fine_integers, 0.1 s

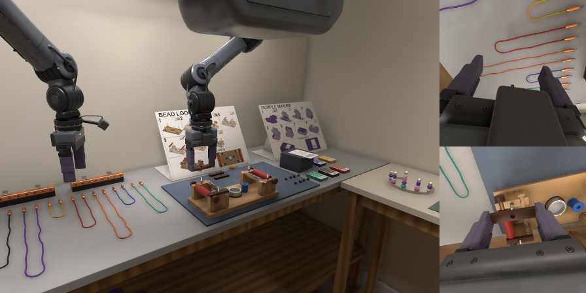R 286 -38 139, 0 0 -100, -2 -100 0, 69. L 390 324 160, 0 0 -100, 91 -41 0, 94. Base. Camera -459 417 457, 78 -56 -28, -57 -82 2
28569,-3810,13935,31375,-384,50,6898,38991,32372,15971,-26326,-17116,1,9400,0,0,0

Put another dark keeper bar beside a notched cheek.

28192,-3481,12535,31407,-81,-82,6259,39013,32338,15964,-26329,-17118,3,9400,-11,-2,-1
